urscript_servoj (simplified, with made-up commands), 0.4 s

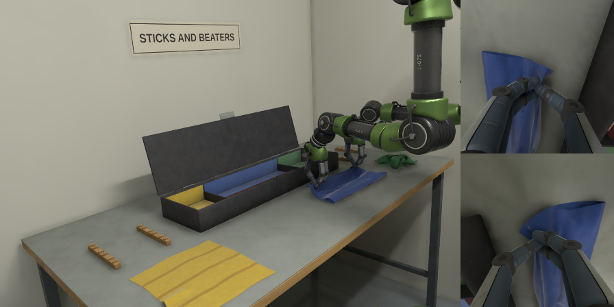R joints -14 -11 105 -11 -56 -163, 455 -148 848, 0 0 -100, -100 1 0, 0, tips 0 1 143, 12 1 145, -12 2 145. L joints -16 -10 105 -12 -56 -161, 456 136 848, 0 0 -100, 100 0 0, 0, tips 0 5 146, 12 -5 147, -12 -4 147. Torso joints 716. Base. Camera -282 1231 1295, 72 -66 -24, -69 -72 -8
right: servoj([-0.2369, -0.1886, 1.8391, -0.1905, -0.9735, -2.8441])
right: rq_move(255)
right: set_thumb([0.000, 0.001, 0.143])
right: set_index([0.012, 0.001, 0.145])
right: set_middle([-0.012, 0.002, 0.145])
left: servoj([-0.2738, -0.1770, 1.8294, -0.2102, -0.9819, -2.8160])
left: rq_move(255)
left: set_thumb([0.000, 0.005, 0.146])
left: set_index([0.012, -0.005, 0.147])
left: set_middle([-0.012, -0.004, 0.147])
set_torso([0.716])
set_base([0.000, 0.000, 0.0000])

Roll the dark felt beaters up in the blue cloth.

right: servoj([-0.2434, -0.2077, 1.8760, -0.1933, -0.9923, -2.8406])
right: set_thumb([0.000, 0.024, 0.127])
right: set_index([0.012, -0.018, 0.133])
right: set_middle([-0.012, -0.017, 0.134])
left: servoj([-0.2813, -0.2038, 1.8890, -0.2115, -1.0155, -2.8154])
left: set_thumb([0.000, -0.025, 0.126])
left: set_index([0.012, 0.020, 0.133])
left: set_middle([-0.012, 0.020, 0.133])
set_base([0.000, 0.000, -0.0001])
